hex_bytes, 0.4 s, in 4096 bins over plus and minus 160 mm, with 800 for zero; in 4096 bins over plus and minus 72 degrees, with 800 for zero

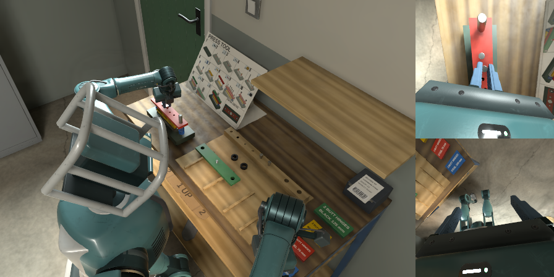R 137 718 322, 0 100 0, 14 0 -99, 110. L -180 940 1146, -12 94 33, 93 -1 36, 12. Base. Camera 1055, 0 71 70, 100 0 0

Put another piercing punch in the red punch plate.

8008008008008008000007E87FC84C800800800FF0800800800
